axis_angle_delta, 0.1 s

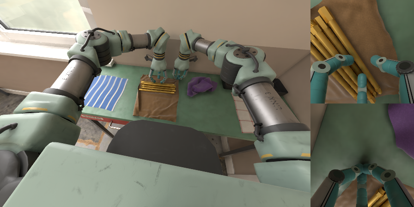R 653 -49 759, 3 1 -100, -100 -2 -3, 0, tips 0 -5 148, 5 4 147, -9 4 148. L 592 79 774, -5 0 -100, 100 3 -5, 35, tips 0 26 147, 22 -13 147, -22 -13 147. Base. Head 10 56. Camera 97 13 1243, 55 10 -83, 17 -99 0

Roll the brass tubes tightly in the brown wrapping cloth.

right position: 0.0 0.0 0.0; gripper: 4.9; thumb: 0.0 3.2 -2.5; index: -3.5 -2.2 -3.7; middle: 3.8 -2.2 -3.7
left position: 0.1 0.0 -0.6; gripper: 3.5; thumb: 0.0 0.0 0.0; index: 0.0 -0.1 0.0; middle: 0.0 0.0 0.0
base: 0.0 0.0 0.0
